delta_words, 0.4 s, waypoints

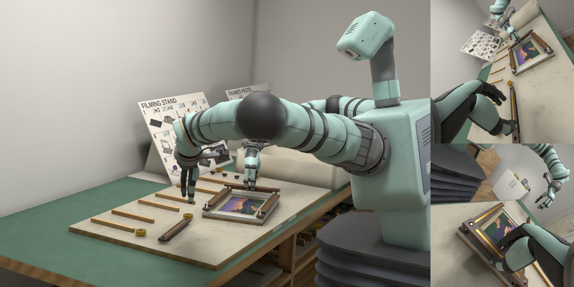R 129 499 1777, 1 100 -2, -28 -1 -96, 15, tips 13 24 104, 18 52 105, 3 52 105. L -47 429 1426, 0 100 0, 17 0 -99, 41, tips 13 -12 104, 18 -66 105, 3 -66 105. Base. Camera 560, 1 20 98, 100 -4 0

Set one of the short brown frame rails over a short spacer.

R down 11 away 1 close 15t500513496i500492497m500496498 L right 0 close 1t500499500i500500500m500500500 B500500500
